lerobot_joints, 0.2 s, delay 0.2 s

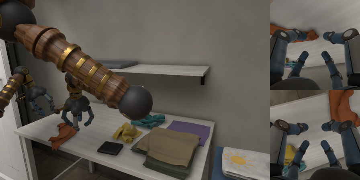R joints 77 59 -125 145 37 -82 41, 392 -139 129, 20 24 -95, 80 52 30, 56, tips 0 -38 179, 38 0 179, 0 38 179, -38 0 179. L joints 36 -11 -23 138 16 -115 -86, 466 217 129, 26 -27 -93, -12 94 -31, 65, tips 0 43 179, 42 0 179, 0 -42 179, -42 0 179. Torso joints 433. Base. Camera -270 -843 545, 86 45 -25, 46 -89 -3
{"right_j1.pos": 77.4, "right_j2.pos": 58.8, "right_j3.pos": -125.3, "right_j4.pos": 145.1, "right_j5.pos": 37.1, "right_j6.pos": -81.7, "right_j7.pos": 40.7, "right_grip.pos": 28, "right_thumb_x.pos": 0.0, "right_thumb_y.pos": -37.6, "right_thumb_z.pos": 178.7, "right_index_x.pos": 37.8, "right_index_y.pos": -0.4, "right_index_z.pos": 179.1, "right_middle_x.pos": 0.4, "right_middle_y.pos": 37.6, "right_middle_z.pos": 178.9, "right_ring_x.pos": -37.6, "right_ring_y.pos": 0.0, "right_ring_z.pos": 178.6, "left_j1.pos": 35.6, "left_j2.pos": -11.2, "left_j3.pos": -23.0, "left_j4.pos": 137.7, "left_j5.pos": 16.1, "left_j6.pos": -114.7, "left_j7.pos": -85.7, "left_grip.pos": 33, "left_thumb_x.pos": 0.0, "left_thumb_y.pos": 42.5, "left_thumb_z.pos": 179.1, "left_index_x.pos": 41.8, "left_index_y.pos": -0.2, "left_index_z.pos": 179.0, "left_middle_x.pos": 0.0, "left_middle_y.pos": -42.0, "left_middle_z.pos": 178.7, "left_ring_x.pos": -41.7, "left_ring_y.pos": 0.0, "left_ring_z.pos": 178.8, "t1.pos": 432.8, "forward.pos": 0.0, "left.pos": 0.0, "turn_left.pos": 0.0}

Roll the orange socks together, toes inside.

{"right_j1.pos": 77.4, "right_j2.pos": 58.8, "right_j3.pos": -125.3, "right_j4.pos": 145.1, "right_j5.pos": 37.1, "right_j6.pos": -81.7, "right_j7.pos": 40.7, "right_grip.pos": 28, "right_thumb_x.pos": 0.0, "right_thumb_y.pos": -37.9, "right_thumb_z.pos": 178.8, "right_index_x.pos": 37.7, "right_index_y.pos": -0.1, "right_index_z.pos": 179.3, "right_middle_x.pos": 0.4, "right_middle_y.pos": 37.5, "right_middle_z.pos": 178.9, "right_ring_x.pos": -37.7, "right_ring_y.pos": 0.0, "right_ring_z.pos": 178.6, "left_j1.pos": 33.2, "left_j2.pos": -11.7, "left_j3.pos": -25.0, "left_j4.pos": 138.0, "left_j5.pos": 14.2, "left_j6.pos": -114.3, "left_j7.pos": -84.4, "left_grip.pos": 59, "left_thumb_x.pos": 0.0, "left_thumb_y.pos": 67.7, "left_thumb_z.pos": 179.2, "left_index_x.pos": 67.7, "left_index_y.pos": -0.2, "left_index_z.pos": 179.1, "left_middle_x.pos": 0.0, "left_middle_y.pos": -67.5, "left_middle_z.pos": 178.7, "left_ring_x.pos": -67.6, "left_ring_y.pos": 0.0, "left_ring_z.pos": 178.9, "t1.pos": 432.9, "forward.pos": 0.0, "left.pos": 0.1, "turn_left.pos": 0.0}
